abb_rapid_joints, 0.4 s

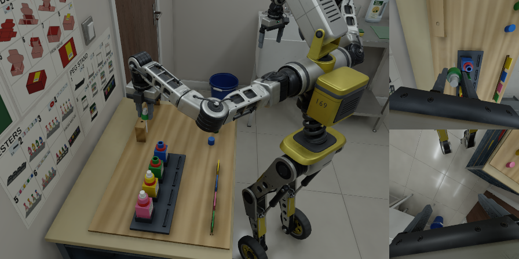R joints 132 32 -109 103 -55 88 -115, 389 -109 295, 0 0 -100, 0 100 0, 110. L joints 78 99 -61 82 89 -108 109, 283 617 226, 0 1 -100, -81 -59 0, 31. Torso joints 440. Base. Camera -541 986 899, 62 -45 -64, -57 -82 2
T_ROB_R: MoveAbsJ [131.9,31.7,-109.1,103.1,-54.9,87.5,-115.4], vmax, fine, tool0;
T_ROB_R: g_MoveTo 110.0;
T_ROB_L: MoveAbsJ [78.2,98.6,-60.8,81.9,88.9,-107.6,109.4], vmax, fine, tool0;
T_ROB_L: g_MoveTo 31.1;
Set_torso [439.6];
Set_base [0.0,0.0,0.0];

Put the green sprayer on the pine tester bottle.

T_ROB_R: MoveAbsJ [131.9,31.8,-109.2,103.3,-55.1,87.4,-115.4], vmax, fine, tool0;
T_ROB_L: MoveAbsJ [79.7,111.0,-66.1,86.0,92.6,-104.7,147.8], vmax, fine, tool0;
T_ROB_L: g_MoveTo 21.2;
Set_torso [440.7];
